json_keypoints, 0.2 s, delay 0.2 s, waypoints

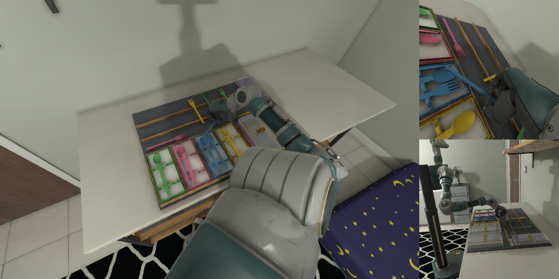R 362 -509 56, 6 1 -100, 99 9 7, 0, tips 18 36 106, 20 54 108, 7 45 65, -10 42 58, -21 41 53. Base. Head -56 55. Camera 91 -65 656, 32 -47 -82, -83 -56 0
{"arm": {"points": [354.2, -510.9, 176.1, 352.0, -510.3, 55.7, 371.9, -508.5, 57.0], "thumb": [17.6, 36.3, 105.7], "index": [19.6, 53.6, 107.6], "middle": [6.5, 44.7, 64.7], "ring": [-9.7, 41.8, 57.9], "little": [-21.3, 40.8, 52.6]}, "base": [0.0, 0.0, 0.000], "head": [-0.972, 0.960]}

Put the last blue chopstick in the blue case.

{"arm": {"points": [341.1, -497.2, 178.4, 339.5, -496.2, 58.0, 358.8, -490.8, 59.5], "thumb": [18.4, 39.3, 104.4], "index": [19.2, 51.8, 106.4], "middle": [6.5, 44.7, 64.6], "ring": [-9.7, 41.9, 57.7], "little": [-20.7, 40.7, 52.8]}, "base": [-0.1, -0.1, 0.000], "head": [-0.970, 0.960]}
